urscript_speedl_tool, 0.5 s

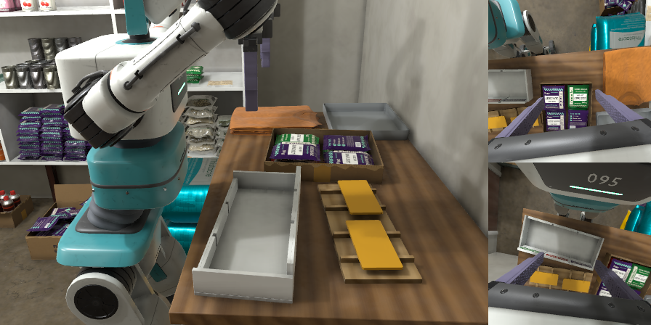R 9 238 891, 0 100 0, 1 0 100, 128. L 57 233 1304, 0 100 0, 1 0 100, 128. Base. Camera 560, -1 40 91, 100 3 0

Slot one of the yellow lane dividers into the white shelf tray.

speedl(in_tool([-0.070, -0.042, 0.051, 0.00, 0.00, 0.45]), a=5) # right
rq_move(8) # right
speedl(in_tool([0.000, 0.000, 0.000, 0.00, 0.00, 0.00]), a=5) # left
rq_move(0) # left
set_base([0.001, 0.000, 0.000])
